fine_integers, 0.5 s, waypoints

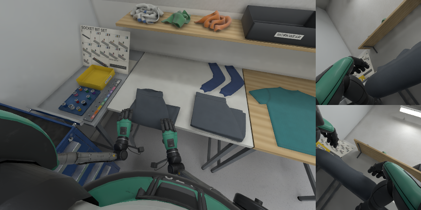R 413 79 797, 78 37 -50, 46 21 86, 90, tips 15 -6 124, 21 99 125, 4 99 125, -13 99 122, -28 99 105. L 421 277 813, 83 17 -53, -52 -11 -85, 85, tips 15 3 124, 21 -96 126, 4 -97 126, -12 -97 122, -28 -98 106. Base. Head 15 52. Camera 76 20 1462, 59 16 -79, 26 -97 0
41331,7912,79685,12563,19797,11421,8961,1482,-568,12434,2113,9918,12536,360,9869,12510,-1271,9928,12188,-2796,9940,10492,42079,27705,81335,-17371,14092,-7842,8499,1474,347,12444,2132,-9635,12560,378,-9669,12562,-1242,-9722,12173,-2808,-9762,10588,0,0,0,2624,9083

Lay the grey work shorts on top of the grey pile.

43103,8463,79488,12565,19798,11419,8781,1482,-468,12434,2105,9886,12539,360,9768,12510,-1271,9828,12188,-2783,9929,10492,43956,27943,81039,-17367,14089,-7842,7542,1474,-260,12545,2132,-9385,12610,382,-9645,12561,-1242,-9622,12173,-2808,-9662,10588,-11,-2,0,2650,9074
